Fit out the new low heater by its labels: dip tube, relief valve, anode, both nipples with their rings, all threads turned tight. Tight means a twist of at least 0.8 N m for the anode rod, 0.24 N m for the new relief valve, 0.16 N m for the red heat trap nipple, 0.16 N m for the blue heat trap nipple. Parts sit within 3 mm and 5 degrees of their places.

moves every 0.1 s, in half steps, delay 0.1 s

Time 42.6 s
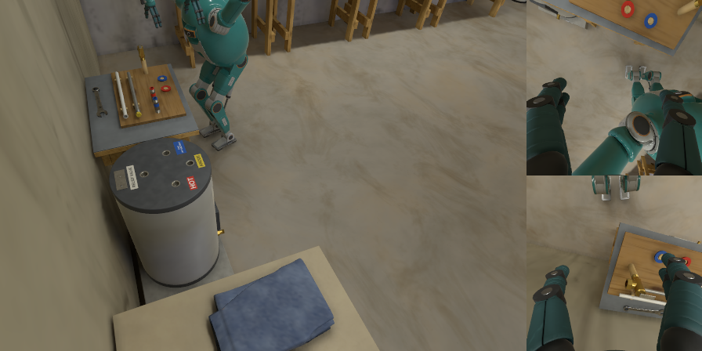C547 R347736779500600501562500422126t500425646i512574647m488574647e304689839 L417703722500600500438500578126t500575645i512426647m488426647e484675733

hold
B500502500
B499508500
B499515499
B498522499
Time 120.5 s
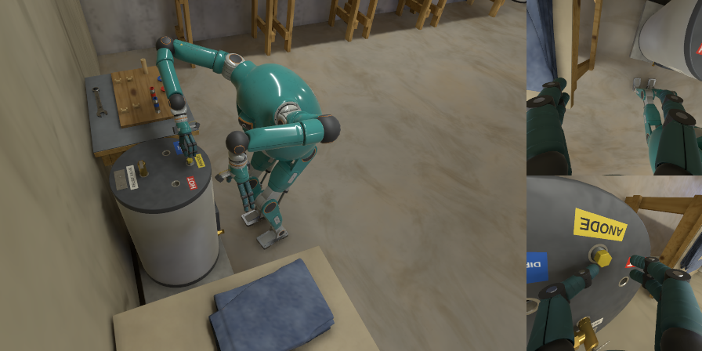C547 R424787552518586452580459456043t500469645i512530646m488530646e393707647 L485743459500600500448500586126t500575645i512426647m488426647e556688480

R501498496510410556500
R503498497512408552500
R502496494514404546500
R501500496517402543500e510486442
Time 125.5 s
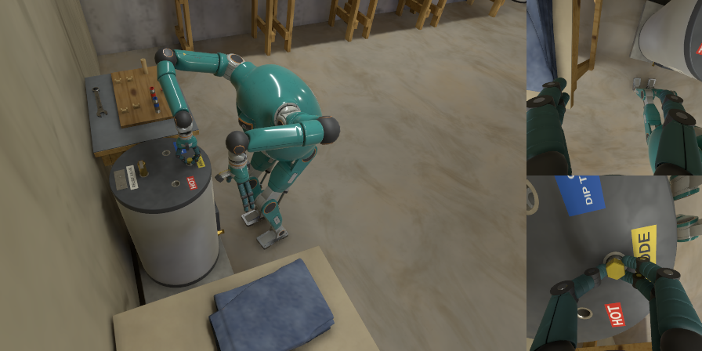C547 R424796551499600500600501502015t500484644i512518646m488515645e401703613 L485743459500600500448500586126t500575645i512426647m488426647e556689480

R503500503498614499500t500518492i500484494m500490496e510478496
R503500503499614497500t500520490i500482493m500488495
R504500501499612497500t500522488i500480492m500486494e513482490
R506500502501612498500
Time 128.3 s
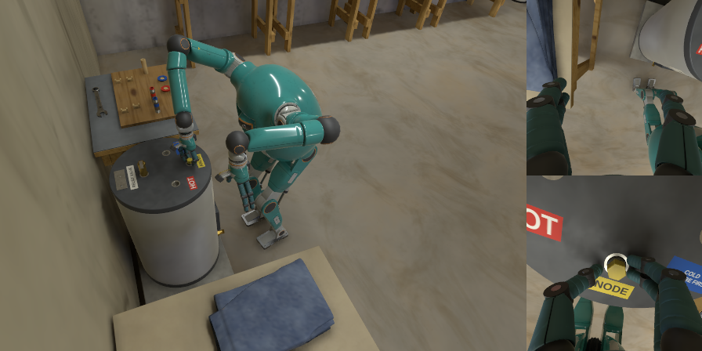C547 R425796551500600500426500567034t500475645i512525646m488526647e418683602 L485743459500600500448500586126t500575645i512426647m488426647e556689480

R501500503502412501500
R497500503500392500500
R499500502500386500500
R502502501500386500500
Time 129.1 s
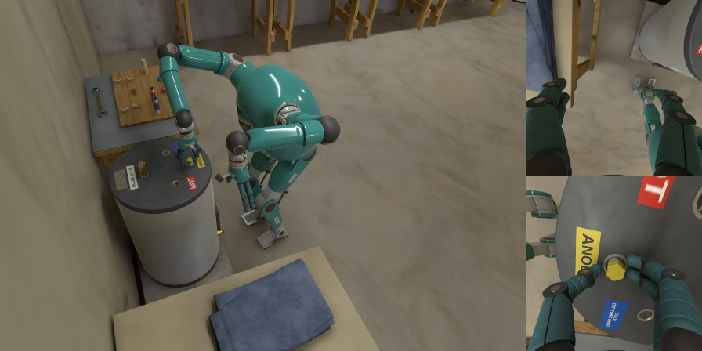C547 R425796552500600500442500418034t500474645i512525646m488525647e404697611 L485743459500600500448500586126t500575645i512426647m488426647e556689480

R499500502501384503500
R497500501500384500500e487518512
R498500499500386500500
R498500499502386501500
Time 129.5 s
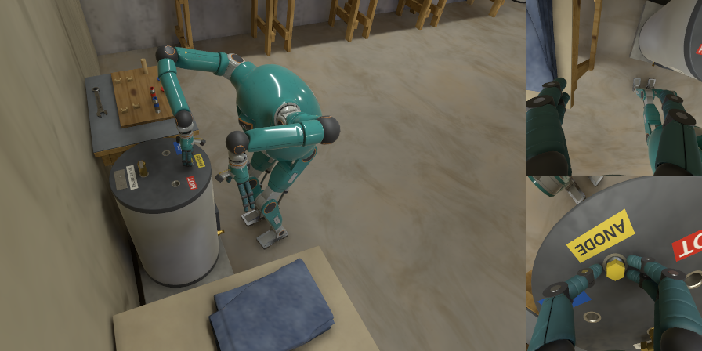C547 R425796552500600500515500401034t500474645i512525646m488525647e401701613 L485743459500600500448500586126t500575645i512426647m488426647e556689480

R498500499502386501500e491516505
R498500499500386500500
R499500497500386500500
R500502500502384501500e494512504
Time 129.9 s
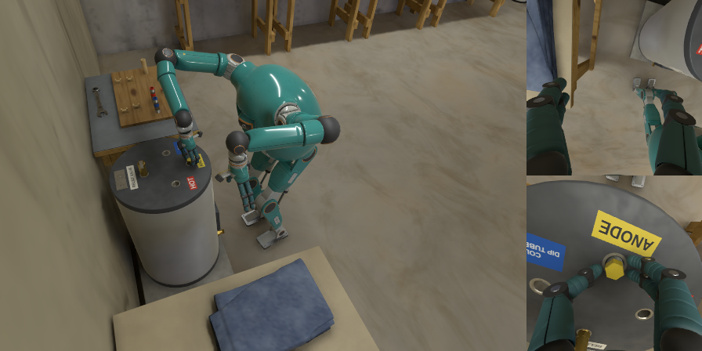C547 R424796552500600500590500457034t500474645i512525646m488525647e399706615 L485743459500600500448500586126t500575645i512426647m488426647e556689480

R499500497499384502500
R501500498499386502500
R500500500502386501500e495514502
R501500498502386501500
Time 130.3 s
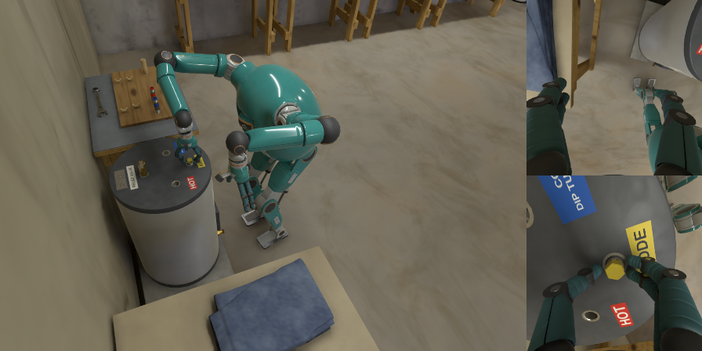C547 R424796551500600500591500542034t500474645i512525646m488525647e398709615 L485743459500600500448500586126t500575645i512426647m488426647e556689480

R501500496500386500500t500503500i500497500m500497500e498510499
R501502498500384500500t500511500i500489500m500488500
R500500500499390502500t500512500i500488500m500488500
R500500500500430500500t500502500i500498500m500498500e498502499
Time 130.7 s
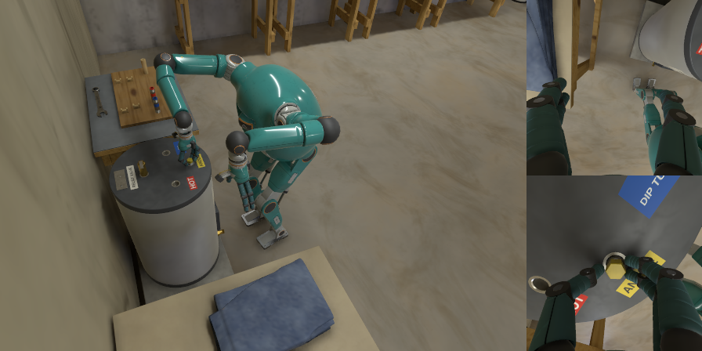C547 R424796551500600500532500595018t500482646i512518647m488517647e397712616 L485743459500600500448500586126t500575645i512426647m488426647e556689480

R501500498500474500500t500509496i500492497m500493497
Rt500518491i500485493m500487494
R500500500t500525488i500479492m500481492
R500498500500506500500t500523489i500479492m500483493
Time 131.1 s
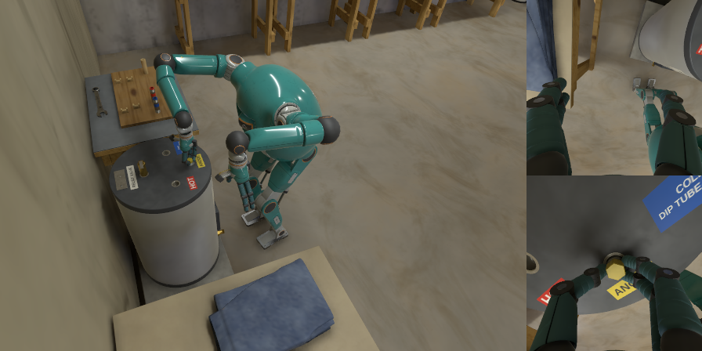C547 R424797551500600500527500596015t500484644i512518646m488515645e397711615 L485743459500600500448500586126t500575645i512426647m488426647e556689480

R500498500500544500500
R497498501500588500500i500479491
R497498501500610500500t500523488e503490499
R499498504498616499500e507480498
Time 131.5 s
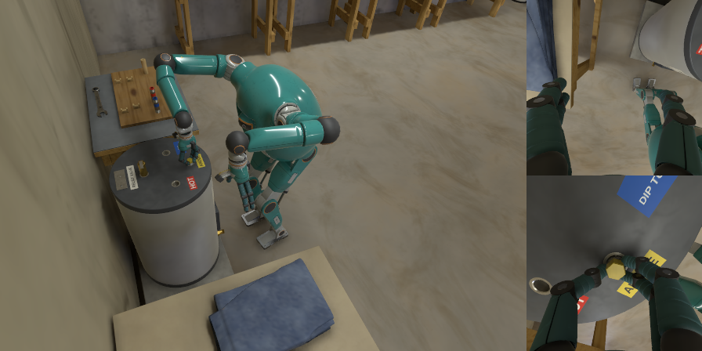C547 R424797551500600500574500568014t500484644i512518646m488514645e398710615 L485743459500600500448500586126t500575645i512426647m488426647e556689480

R499498504498616499500
R500498504500616500500
R501498503500616500500e506484496
R503498503500614500500
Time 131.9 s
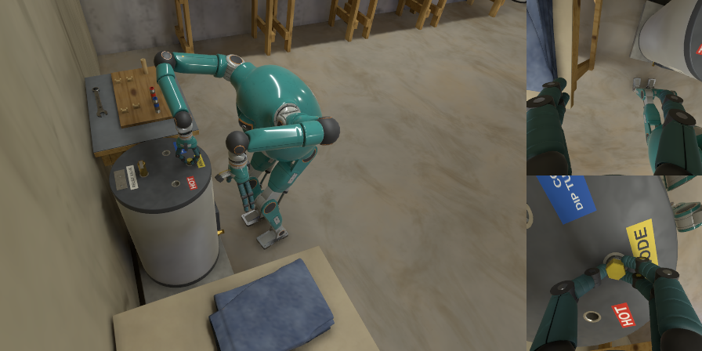C547 R424797551499600500597501476014t500484644i512518646m488514645e399707615 L485743459500600500448500586126t500575645i512426647m488426647e556689480

R503498503499614497500e508480497
R503498503499616497500
R506498502500614500500
R506498500500614500500e509482493
